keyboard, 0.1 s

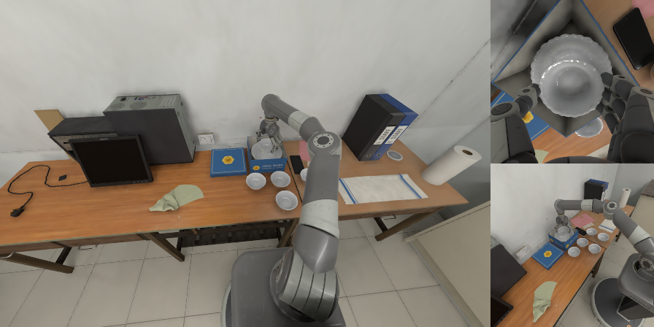R 143 690 790, 3 100 4, 76 0 -65, 111, tips 0 -71 176, 30 58 178, 0 63 178, -30 56 178. Base. Head -5 48. Camera 1601, 0 74 67, 100 0 0

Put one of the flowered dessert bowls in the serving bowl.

> f19 x15
